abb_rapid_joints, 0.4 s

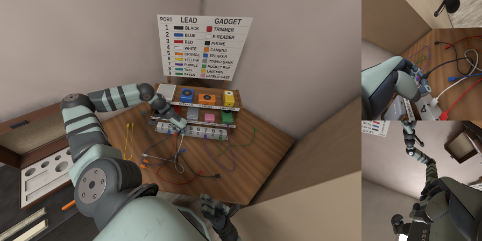R joints -5 29 129 110 23 -65 29, 230 8 1011, 13 1 99, -20 98 1, 14, tips 15 21 91, 14 58 92, 6 36 62, -9 34 55. L joints 111 84 66 116 53 -25 -121, 392 291 937, 2 -6 -100, -35 94 -6, 0, tips 15 -30 90, 15 -47 91, 5 -37 53, -9 -36 47. Torso joints 739. Base. Head 40 49. Camera 112 52 1468, 50 42 -76, 64 -77 0
T_ROB_R: MoveAbsJ [-5.3,28.5,129.2,110.4,22.6,-64.8,28.8], vmax, fine, tool0;
T_ROB_R: g_MoveTo 13.6;
T_ROB_R: Set_thumb [14.9,20.9,91.0];
T_ROB_R: Set_index [14.3,57.9,91.7];
T_ROB_R: Set_middle [5.6,36.4,62.2];
T_ROB_R: Set_ring [-8.7,34.0,54.9];
T_ROB_L: MoveAbsJ [111.3,84.4,66.1,115.7,52.8,-24.7,-121.1], vmax, fine, tool0;
T_ROB_L: g_MoveTo 0.0;
T_ROB_L: Set_thumb [14.7,-29.9,89.8];
T_ROB_L: Set_index [15.5,-47.1,91.3];
T_ROB_L: Set_middle [5.1,-37.4,52.6];
T_ROB_L: Set_ring [-8.6,-36.0,46.9];
Set_torso [738.5];
Set_base [0.0,0.0,0.0];
Set_head [40.1,49.4];

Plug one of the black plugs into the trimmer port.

T_ROB_R: g_MoveTo 14.0;
T_ROB_R: Set_thumb [15.4,20.2,91.0];
T_ROB_R: Set_index [14.1,57.3,91.7];
T_ROB_R: Set_middle [5.6,36.9,61.8];
T_ROB_R: Set_ring [-8.7,34.0,54.4];
T_ROB_L: MoveAbsJ [112.8,84.6,66.1,105.0,54.7,-27.2,-119.0], vmax, fine, tool0;
T_ROB_L: Set_thumb [15.5,-36.5,86.8];
T_ROB_L: Set_index [17.1,-40.1,87.1];
T_ROB_L: Set_middle [5.1,-37.5,52.5];
T_ROB_L: Set_ring [-8.6,-36.0,47.1];
Set_head [40.0,49.4];
